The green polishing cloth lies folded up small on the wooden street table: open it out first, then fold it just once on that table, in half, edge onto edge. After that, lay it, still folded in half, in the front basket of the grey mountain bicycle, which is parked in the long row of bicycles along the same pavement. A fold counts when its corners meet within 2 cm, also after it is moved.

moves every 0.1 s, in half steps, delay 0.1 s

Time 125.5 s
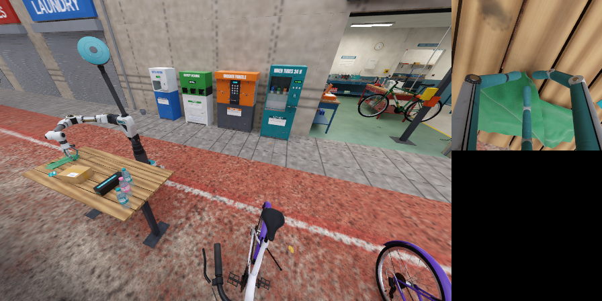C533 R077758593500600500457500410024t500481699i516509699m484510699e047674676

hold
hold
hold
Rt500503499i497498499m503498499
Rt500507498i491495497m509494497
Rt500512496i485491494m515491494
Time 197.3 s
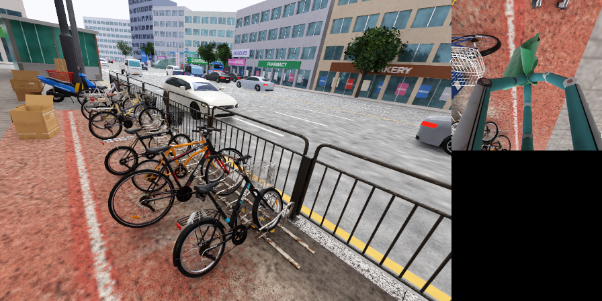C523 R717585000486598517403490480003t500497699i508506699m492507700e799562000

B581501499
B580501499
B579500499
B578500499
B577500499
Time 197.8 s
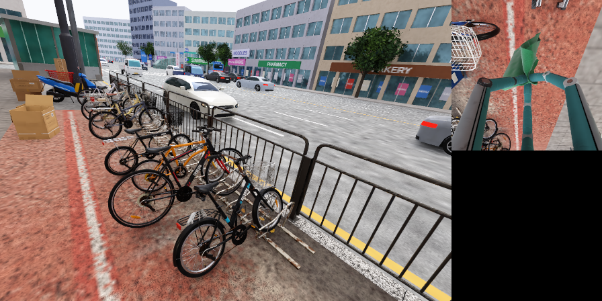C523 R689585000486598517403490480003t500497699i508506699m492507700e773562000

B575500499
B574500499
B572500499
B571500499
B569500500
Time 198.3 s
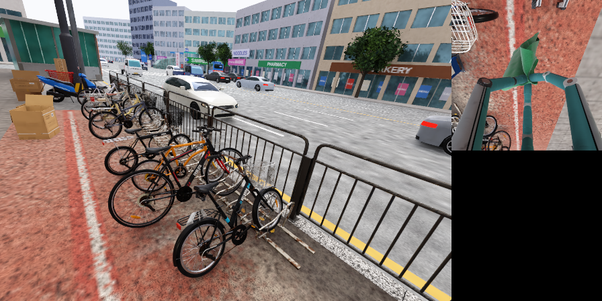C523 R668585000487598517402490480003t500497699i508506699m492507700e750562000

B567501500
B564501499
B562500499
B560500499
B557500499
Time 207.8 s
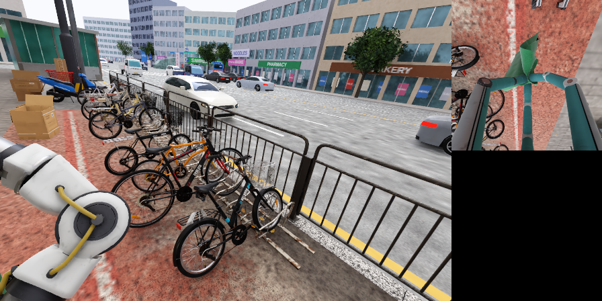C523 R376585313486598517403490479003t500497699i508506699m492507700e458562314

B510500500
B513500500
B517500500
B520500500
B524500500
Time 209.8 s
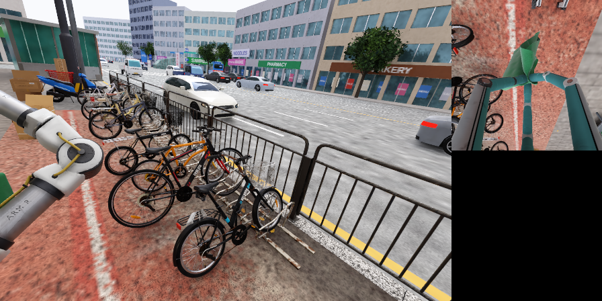C523 R326585373486598517403490479003t500497699i508506699m492507700e408562374

B569501500
B571500500
B572500500
B574500500
B575500500
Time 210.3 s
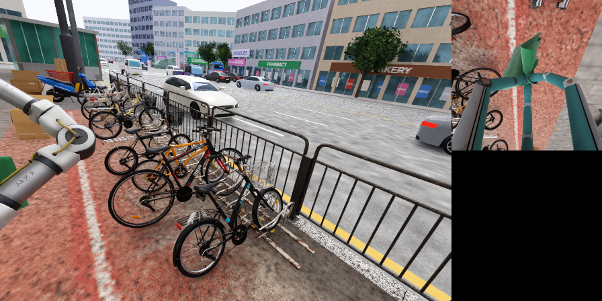C523 R303585401486598517403490479003t500497699i508506699m492507700e385562402

B576500500
B578501500
B579501500
B580500500
B580500501
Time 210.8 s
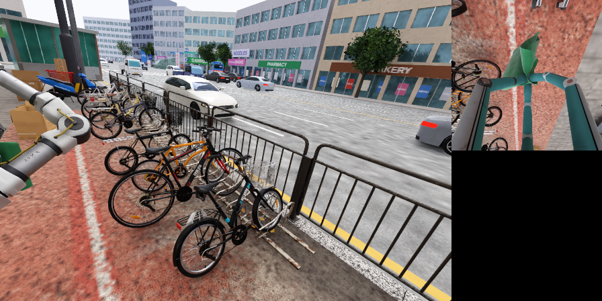C523 R278585432486598517403490479003t500497699i508506699m492507700e360562433

B581500500
B581501500
B582500500
B582501500
B582500500
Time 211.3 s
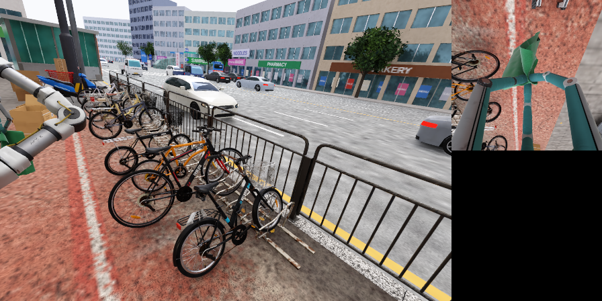C523 R252585465486598517403490479003t500497699i508506699m492507700e334562466

B581500500
B581500500
B580501500
B580501500
B579500500
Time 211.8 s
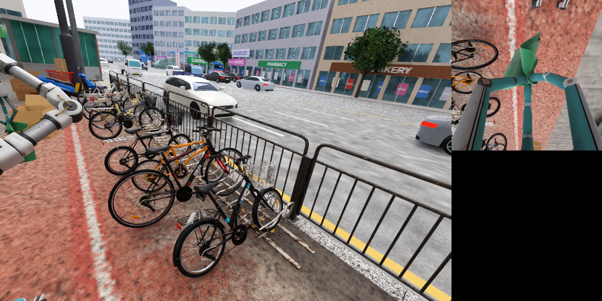C523 R225585497486598517403490479003t500497699i508506699m492507700e307562498

B578500500
B576500500
B575500500
B574500500
B573501500
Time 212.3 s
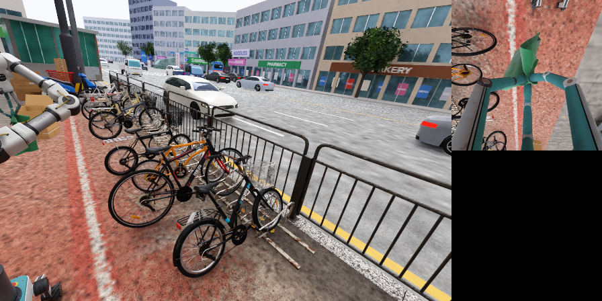C523 R201585527486598517403490479003t500497699i508506699m492507700e283562528

B571501500
B569500500
B566500500
B564500500
B562500500
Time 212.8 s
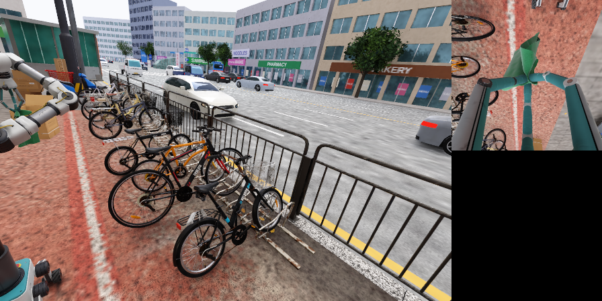C523 R179585554486598517403490479003t500497699i508506699m492507700e261562555

B560500500
B558501500
B555501500
B552500500
B549500500
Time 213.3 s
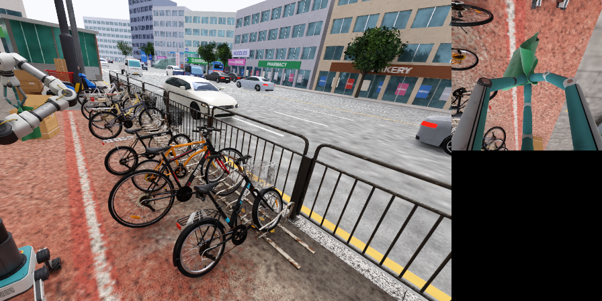C523 R160585577486598517403490479003t500497699i508506699m492507700e242562578

B547500500
B544500500
B541500500
B537500500
B534500500
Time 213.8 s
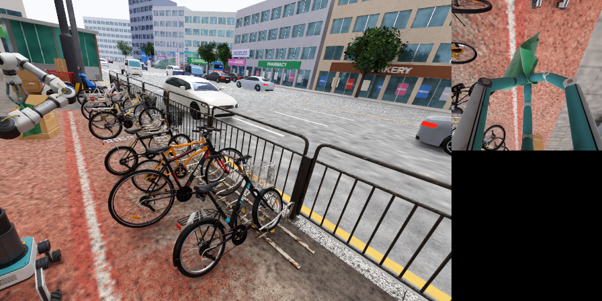C523 R146585594486598517403490479003t500497699i508506699m492507700e228562595

B530500500
B527501500
B524501500
B521500500
B517500500
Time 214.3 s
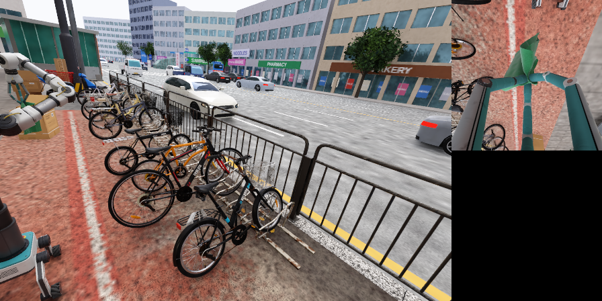C523 R137585604486598517403490479003t500497699i508506699m492507700e219562606

B513500500
B510500500
B506500500
B503500500
hold
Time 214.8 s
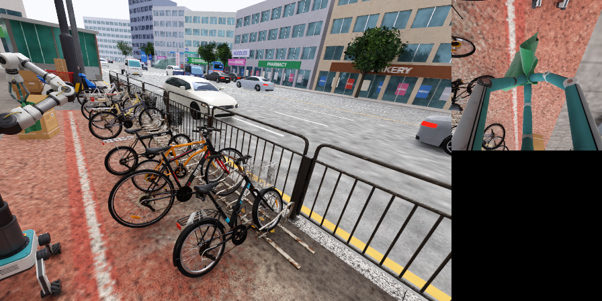C523 R135585608486598517403490479003t500497699i508506699m492507700e217562609

hold
hold
hold
hold
hold
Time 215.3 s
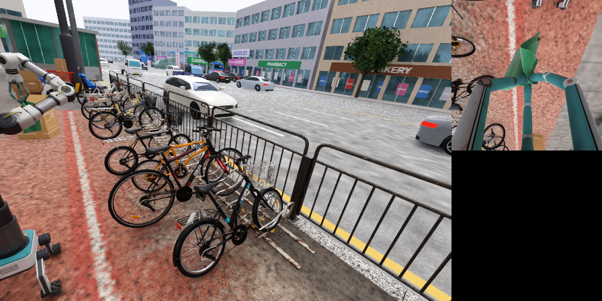C523 R135585608486598517403490479003t500497699i508506699m492507700e217562609

hold
hold
hold
hold
hold
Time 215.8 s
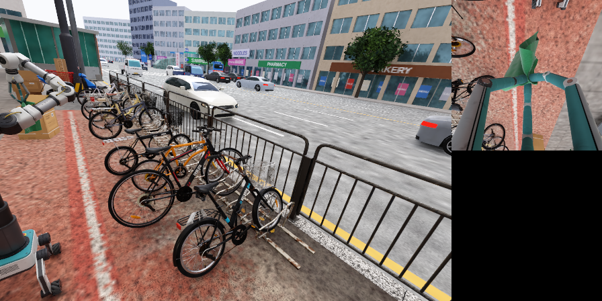C523 R135585608486598517403490479003t500497699i508506699m492507700e217562609

hold
hold
hold
hold
hold
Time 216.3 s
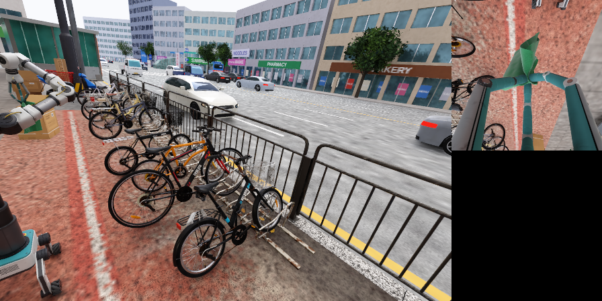C523 R135585608486598517403490479003t500497699i508506699m492507700e217562609

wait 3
B501500500
B505500500
B509500500
B514501500
B519501500
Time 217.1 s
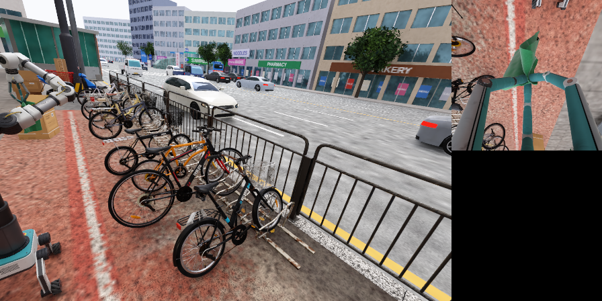C523 R133585610486598517403490479003t500497699i508506699m492507700e214562612

B524501500
B528501500
B532501500
B537502499
B541502499
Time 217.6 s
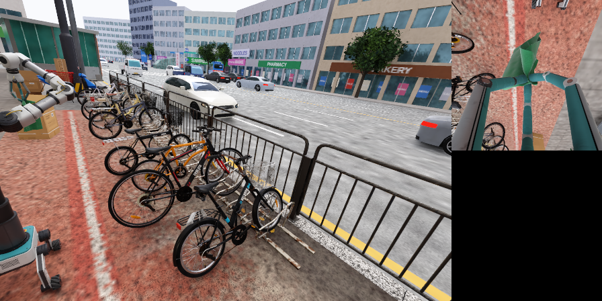C523 R124585620486598517403490479003t500497699i508506699m492507700e205562623

B545502500
B549502500
B553502500
B556502500
B559502500
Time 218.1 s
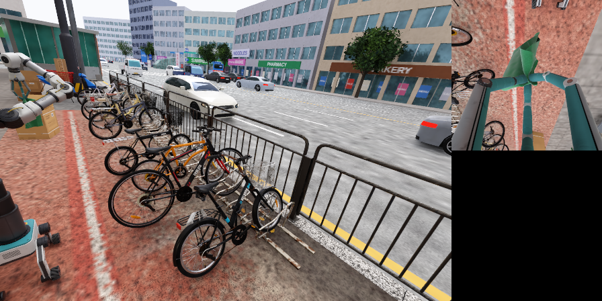C523 R106585641486598517403490479003t500497699i508506699m492507700e188562642

B562503500
B566503499
B568503499
B571503500
B573503500
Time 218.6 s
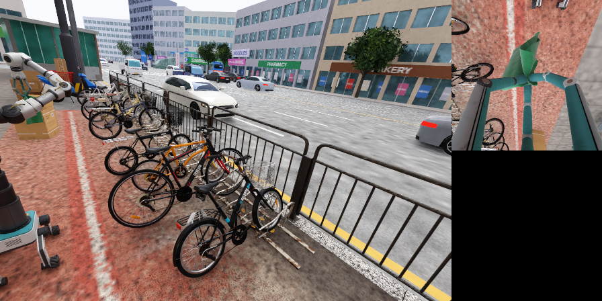C523 R086585664486598517403490479003t500497699i508506699m492507700e166562667

B575503500
B576503499
B577503500
B579504500
B579504500
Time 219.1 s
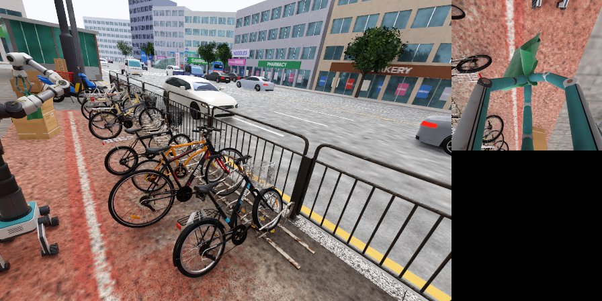C523 R061585693486598517403490479003t500497699i508506699m492507700e140562697

B580504499
B580503499
B581503500
B580503500
B579503500
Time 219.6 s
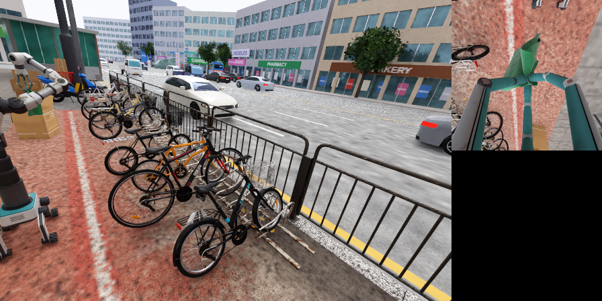C523 R034585724486598517403490480003t500497699i508506699m492507700e113562728

B578503499
B577503500
B576504500
B574504500
B572503499
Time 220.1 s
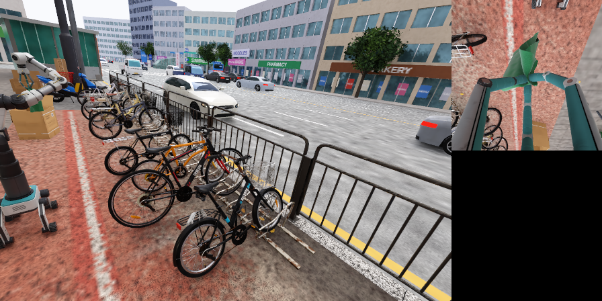C523 R008585754486598517403490480003t500497699i508506699m492507700e087562757

B569502499
B567502500
B564503500
B562503500
B558503500
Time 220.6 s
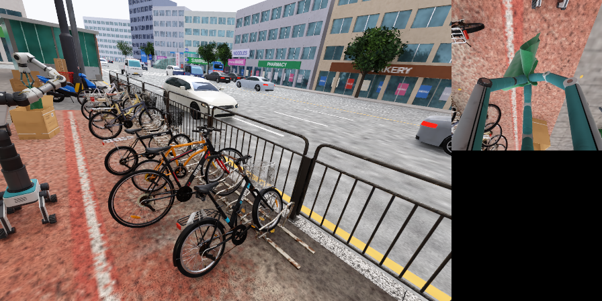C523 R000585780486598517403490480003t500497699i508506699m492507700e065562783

B555502500
B551502499
B548502499
B543502500
B539502500
